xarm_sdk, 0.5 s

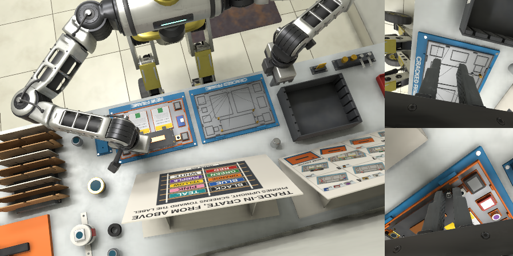R 402 -203 25, -1 1 -100, -41 -91 0, 13. L 310 255 112, 0 0 -100, 100 -1 0, 25. Base. Camera 668 -67 989, -29 5 -96, 25 97 -2
right.set_servo_cartesian([402.2, -202.8, 25.0, -180.0, 0.9, -24.0])
right.set_gripper_position(102)
left.set_servo_cartesian([310.2, 255.1, 111.6, -179.8, -0.1, 89.7])
left.set_gripper_position(193)
base.move(0.0, 0.0, 0.0)

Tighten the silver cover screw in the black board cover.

right.set_servo_cartesian([402.5, -202.6, 23.8, -180.0, 1.0, 28.4])
left.set_servo_cartesian([310.1, 255.3, 111.0, -179.8, -0.2, 89.7])
base.move(-0.1, 0.0, 0.0)
